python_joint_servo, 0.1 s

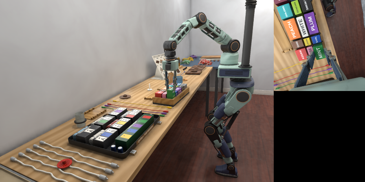R joints -40 50 25 76 -23 60 165, 372 489 890, 0 -2 -100, -100 10 0, 39. Torso joints 343. Base. Camera -2 1692 1235, 45 -85 -28, -89 -45 -7
arm.servo_j([-0.702, 0.878, 0.438, 1.320, -0.395, 1.043, 2.873])
arm.gripper.move(0.039)
torso.move(0.343)
base.move(0.000, 0.000, 0.000)

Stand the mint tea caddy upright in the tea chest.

arm.servo_j([-0.718, 0.895, 0.412, 1.332, -0.388, 1.004, 2.872])
arm.gripper.move(0.033)
